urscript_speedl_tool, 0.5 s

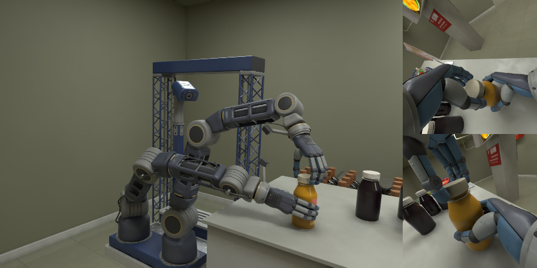R 308 301 797, 91 33 27, 29 0 -96, 49, tips 13 9 104, 17 69 105, 3 72 105, -10 74 102. L 294 218 790, 0 100 0, -37 0 93, 53, tips 13 -6 105, 18 -71 105, 3 -72 106, -11 -71 102. Camera 1794, 0 13 99, 100 -2 0

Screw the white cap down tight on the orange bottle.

speedl(in_tool([0.000, 0.000, 0.000, 0.00, 0.00, 0.00]), a=5) # right
rq_move(145) # right
set_thumb([0.000, 0.000, 0.000]) # right
set_index([0.000, 0.000, 0.000]) # right
set_middle([0.000, 0.000, 0.000]) # right
set_ring([0.000, 0.000, 0.000]) # right
speedl(in_tool([-0.004, -0.006, -0.001, 0.00, 0.00, -1.83]), a=5) # left
rq_move(91) # left
set_thumb([0.000, 0.000, 0.000]) # left
set_index([0.000, 0.000, 0.000]) # left
set_middle([0.000, 0.003, 0.000]) # left
set_ring([0.000, 0.000, 0.000]) # left
